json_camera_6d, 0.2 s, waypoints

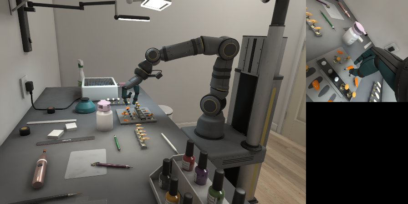R -96 2 871, -5 95 31, -88 10 -46, 9, tips 13 24 105, 13 54 105, 5 37 62. Base. Camera 1093, 4 -95 -31
{"arm": {"position": [-0.096, 0.002, 0.871], "rotation": [0.465, 0.300, -0.833, -0.884, 0.103, -0.456], "gripper": 0.009, "thumb": [0.013, 0.024, 0.105], "index": [0.013, 0.054, 0.105], "middle": [0.005, 0.037, 0.062]}, "base": [0.000, 0.000, 0.000]}

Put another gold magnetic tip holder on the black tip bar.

{"arm": {"position": [-0.123, 0.021, 0.847], "rotation": [0.587, 0.277, -0.761, -0.809, 0.155, -0.567], "gripper": 0.009, "thumb": [0.013, 0.024, 0.105], "index": [0.013, 0.055, 0.105], "middle": [0.005, 0.037, 0.062]}, "base": [0.000, -0.001, 0.000]}
